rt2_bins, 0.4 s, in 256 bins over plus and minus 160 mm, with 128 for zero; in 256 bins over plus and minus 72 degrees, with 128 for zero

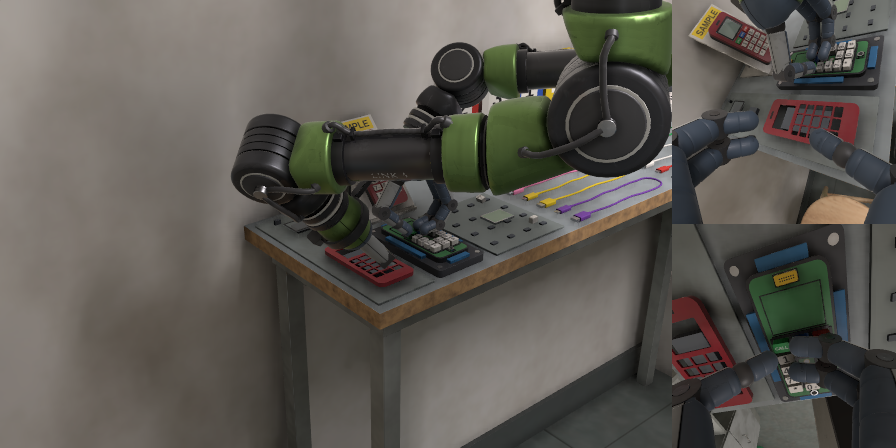R 417 96 25, -6 6 -100, -20 -98 -5, 8, tips 0 -14 130, 12 13 131, -12 10 130. L 396 221 84, 55 -66 -52, -80 -24 -54, 40, tips 0 29 130, 12 -28 131, -12 -28 131. Base. Camera -349 811 534, 72 -54 -42, -61 -79 -3

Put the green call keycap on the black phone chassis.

0 128 128 129 128 128 128 204 128 122 128 128 136 128 128 135 128 128 128 128 128 128 128 174 128 128 128 128 128 128 128 128 128 128 128 128
